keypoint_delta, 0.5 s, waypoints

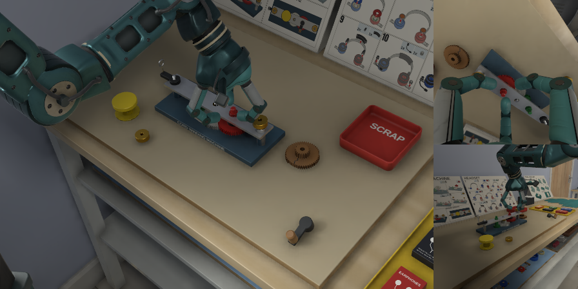R -53 799 827, 1 100 0, -86 1 52, 35, tips 0 -26 137, 23 13 136, -23 13 136. Base. Camera 894, -7 72 69, 100 9 0

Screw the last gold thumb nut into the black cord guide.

R329556534488501495508500506t500500500i500500500m500500500 B500500500
